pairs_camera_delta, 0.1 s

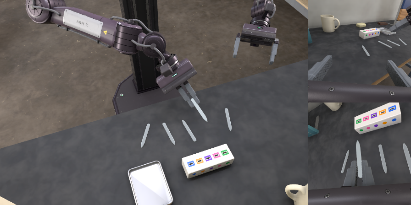R 120 -3 748, 58 77 26, -82 55 18, 9. L 341 -157 847, -31 89 -34, -94 -23 24, 110. Camera 705, -6 -60 -80

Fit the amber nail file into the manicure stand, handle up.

R: position x=-3 y=+0 z=-27 rotation rx=+9.2 ry=+14.0 rz=+7.0 grip=-9 | L: position x=+0 y=+0 z=+0 rotation rx=+0.0 ry=+0.0 rz=-0.1
